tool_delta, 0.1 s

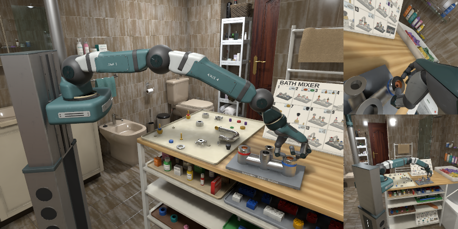R 392 407 700, 0 100 0, 96 0 -27, 17, tips 17 24 107, 17 69 108, 7 44 71. Base. Camera 1359, -1 31 95, 100 4 0

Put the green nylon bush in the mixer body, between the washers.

R500500500500500500499t500500500i500500500m500500502 B500500500
